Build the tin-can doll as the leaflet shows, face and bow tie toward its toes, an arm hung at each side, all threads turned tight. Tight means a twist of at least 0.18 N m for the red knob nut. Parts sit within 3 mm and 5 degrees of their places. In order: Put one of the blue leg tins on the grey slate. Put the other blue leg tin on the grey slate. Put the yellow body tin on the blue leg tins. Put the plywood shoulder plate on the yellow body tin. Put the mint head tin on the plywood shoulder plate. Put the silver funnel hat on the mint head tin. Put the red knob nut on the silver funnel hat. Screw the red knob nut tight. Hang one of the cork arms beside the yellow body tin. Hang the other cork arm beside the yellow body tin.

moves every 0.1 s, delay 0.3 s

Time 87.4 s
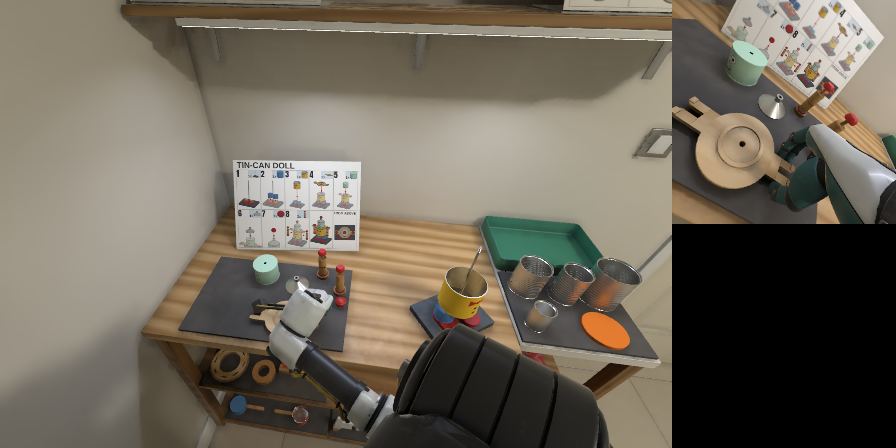C540 R486674362500600500513500599033t516522624i524570625m506571625r490540566l479539560e537634278 E449539

Rt500504499i500496499m500499500
Rt501516496i499490498m500494498r500500498l500500498
Rt502527492i498486496m500490495r500500497l501500497
Rt502529491i498486496m499488495
Ri498485496m499487495r500500497l501501497
Rt503528491r500500497
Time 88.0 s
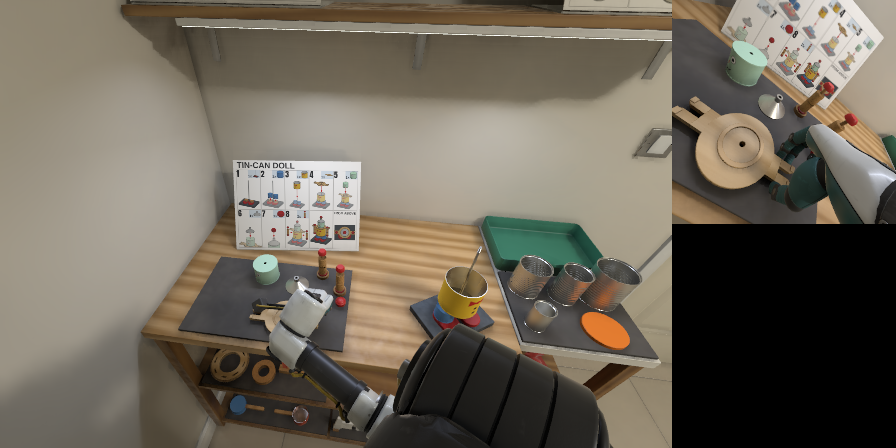C540 R486674362500600500513500599030t515524624i524568625m506568625r490540565l479539559e537634278 E449539

Rl500500498
Rr500500497l500500498
R499497499
R499490499r500501497l500501498
R499480501
R495470509499497498500
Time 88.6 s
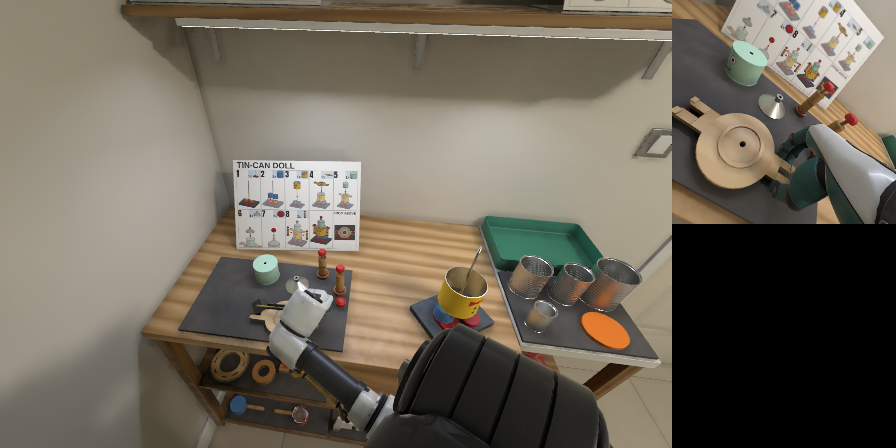C540 R486674362500600500513500599028t515525624i524568625m506568625r490540560l479540554e537634278 E449539

R490464519497493496500r499501498l500501498
R483463533495488495500
R479464545494485494500
R478464551493483495500r500502499
R479462551493483498500
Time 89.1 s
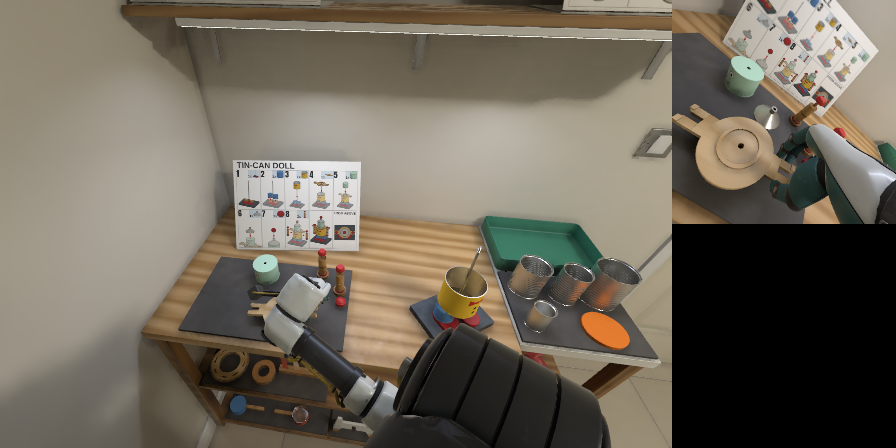C540 R483662367504600497507502600028t515525624i524568626m506568625r490541557l478541552e533632290 E449539

R481460549493483501500
R482459546494482503500
R482460539494482504500
R483463531494482505500
R486471521496485504500
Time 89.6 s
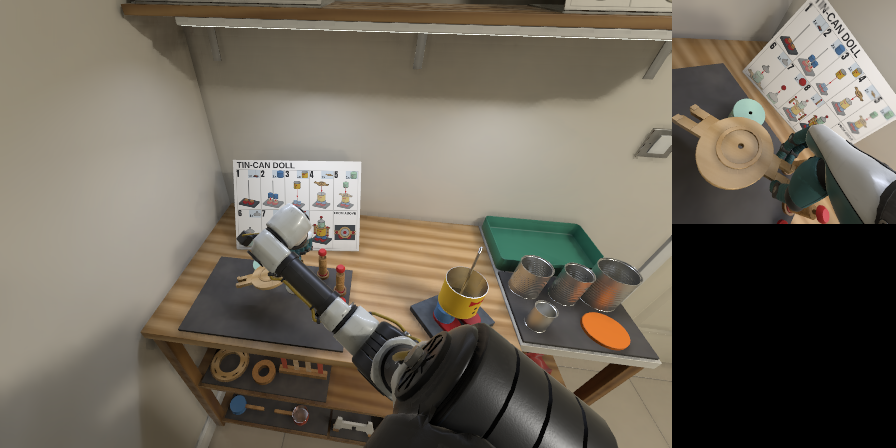C540 R474645391511599487478515596028t515525624i524568626m506568625r490543556l478542551e520618317 E449539

R490480512498489503500
R494489504499494502500
hold
hold
R501498499501501501500
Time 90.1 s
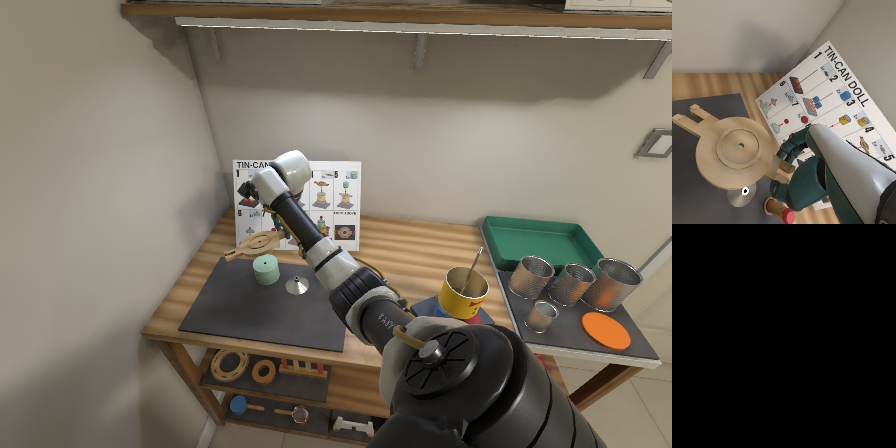C540 R466631403509598481454521586028t515525624i524568626m506568625r490543556l478542551e512606328 E449539

hold
R500498498
hold
B500500498
B500500489
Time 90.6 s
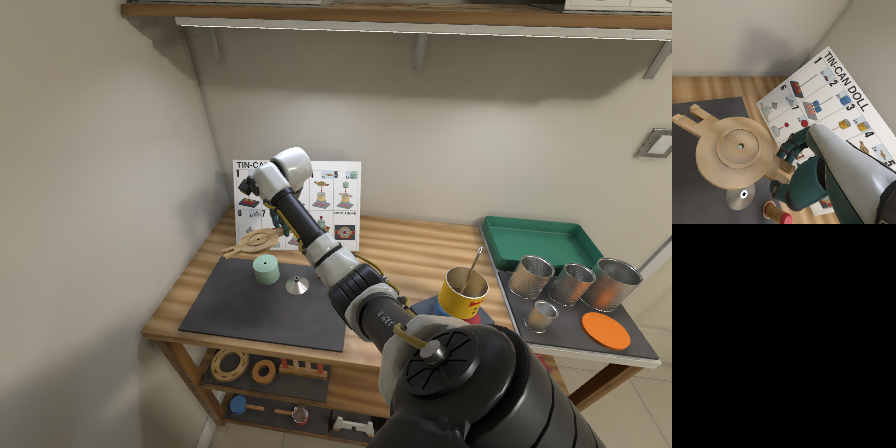C540 R466631404508598481453520586028t515525624i524568626m506568625r490543556l478542551e513606328 E449539

B500500477
B500500464
B500500453
B500500443
B500500437
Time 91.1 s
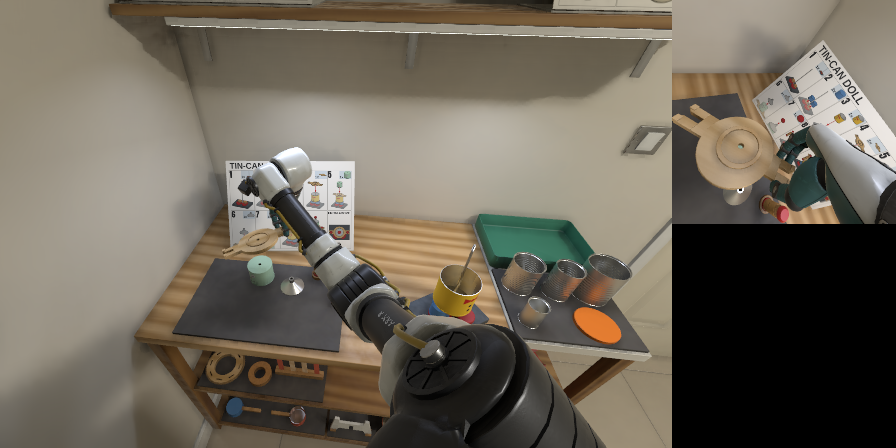C540 R466631404508598481453520586028t515525624i524568626m506568625r490543556l478542551e515606327 E449539

B500500430
B500500426
B500500424
B500500424
B500500425
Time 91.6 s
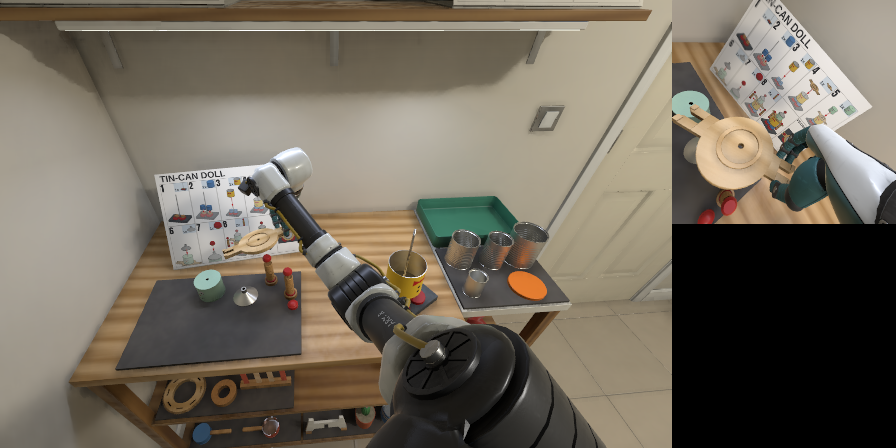C540 R466631404508598481453520586028t515525624i524568626m506568625r490543556l478542551e516606327 E449539

B500500431
B500500437
B500500445
B500500455
B500500466
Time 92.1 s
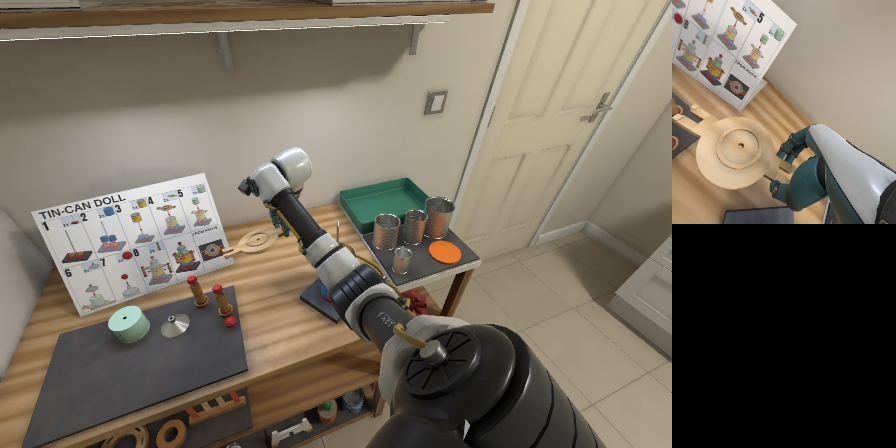C540 R466631404508598481453520586028t515525624i524568626m506568625r490543556l478542551e515606327 E449539

B500500478
B500500490
hold
hold
R502491504501496501500 B500500500
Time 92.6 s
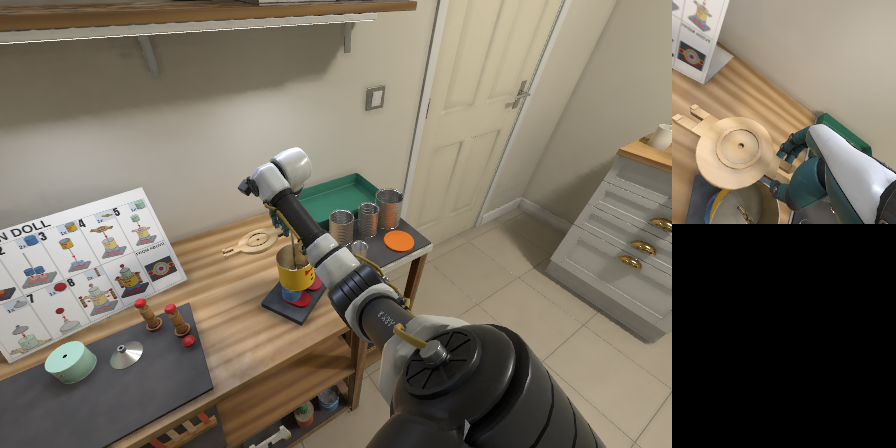C540 R466631404508598481453520586028t515525624i524568626m506568625r490543556l478542551e512606327 E449539

R504482510502491502500
R507469518503486504500
R509460523505482507500
R512453526507479509500
R514452524507478509500
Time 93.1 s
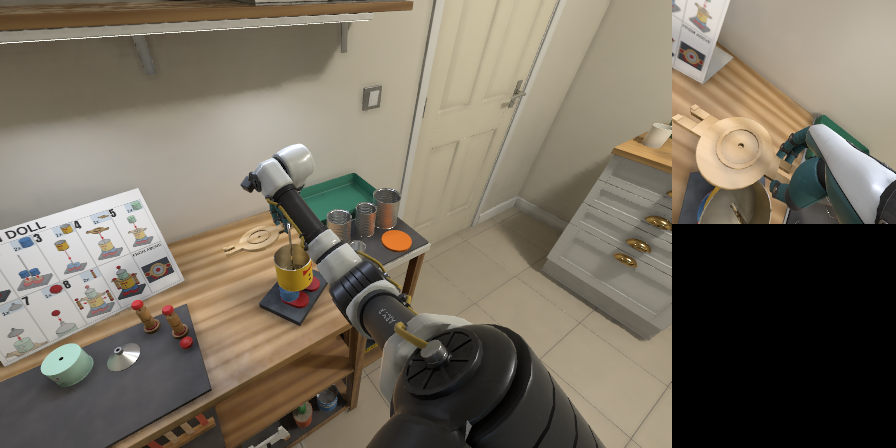C540 R467627407508598484446518582028t515525624i524568626m506568625r490543556l478542551e514602331 E449539

R516458516507478506500
R516468507506478504500
R512482499505482501500
R507490497503487500500
R503496496
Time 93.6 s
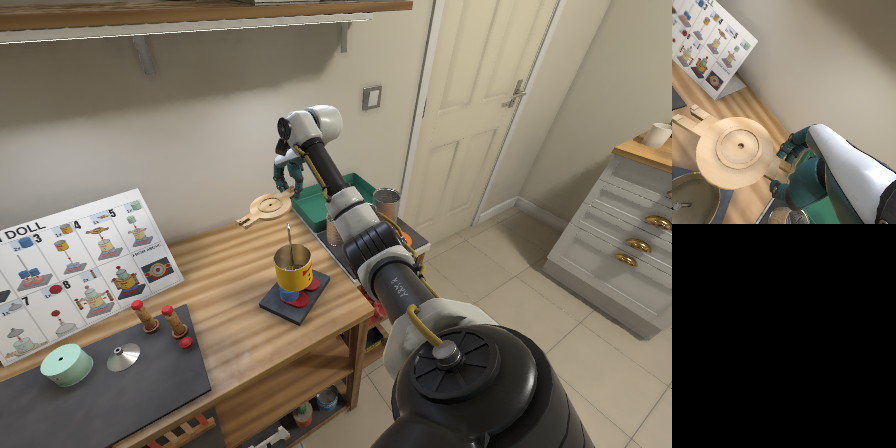C540 R473606418500600496418503558028t515525624i524568626m506568625r490543556l478542551e521587340 E449539

R501498498501498500500
hold
R500498498500500500500
hold
hold
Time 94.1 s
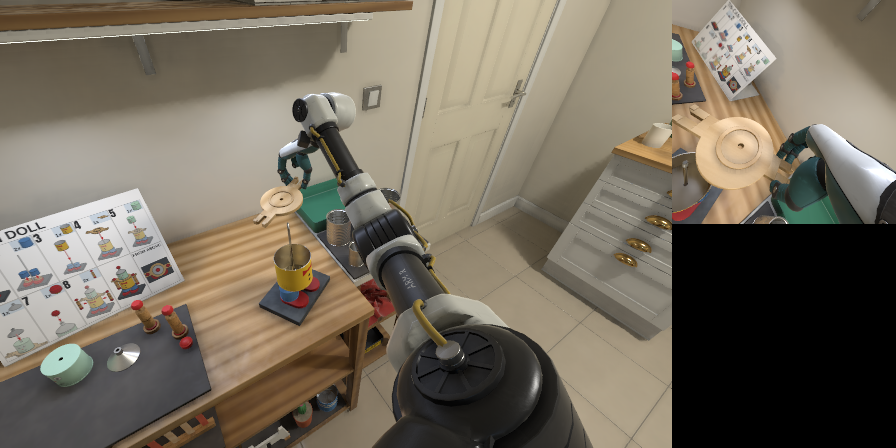C540 R476603418500600500410500544028t515525624i524568626m506568625r490543556l478542551e523586341 E449539

hold
hold
R502497497t502528491i498484495m500488496
hold
hold
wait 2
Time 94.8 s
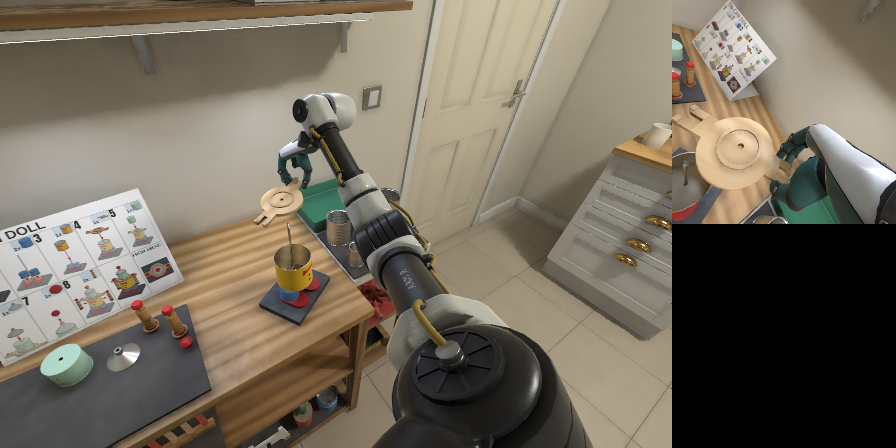C540 R476603418500600500410500544028t515525624i524568625m506568625r490543556l478542551e523586341 E449539

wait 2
R503499490498500501500
R506500481496501501500
R510502473495502502500
R511502471495502503500
R509502473495501502500t504528491
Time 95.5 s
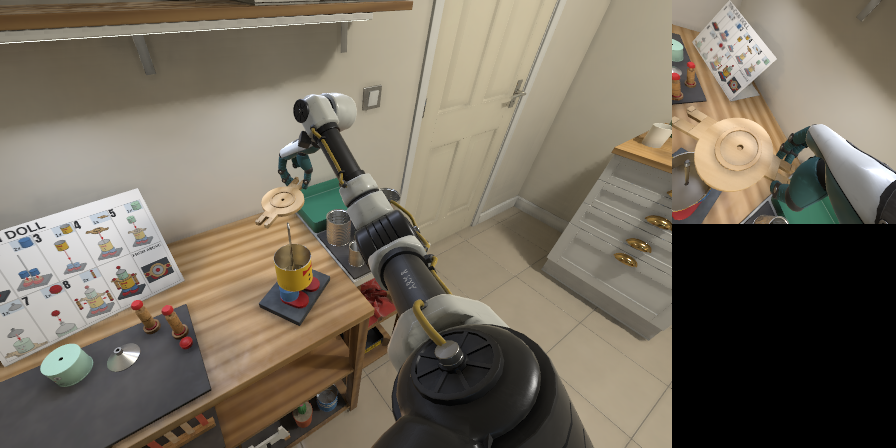C540 R477604416500600498410501544028t514525624i524568625m507568625r490543556l478542551e528587340 E449539

R507501478495501502500
R503500487
hold
R499498498
hold
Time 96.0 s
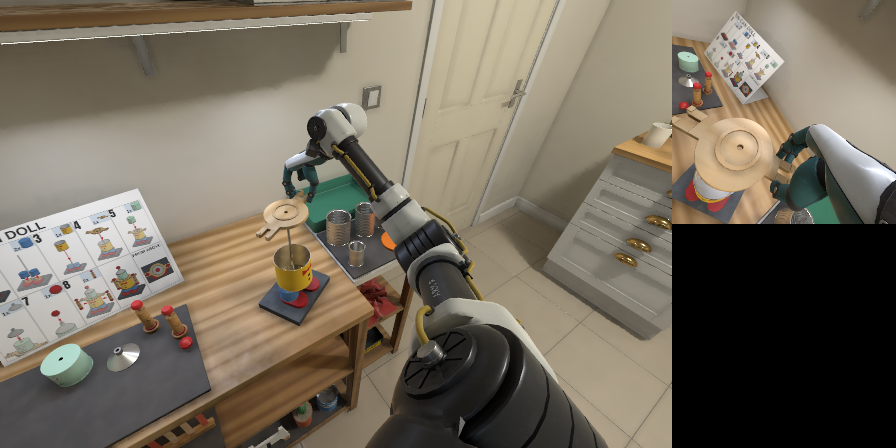C540 R481605404497600491412501547028t515525624i524568625m507568625r490543556l478542551e544588337 E449539

hold
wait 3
R500500499
R501503499500499500500
R501506498
R500507498
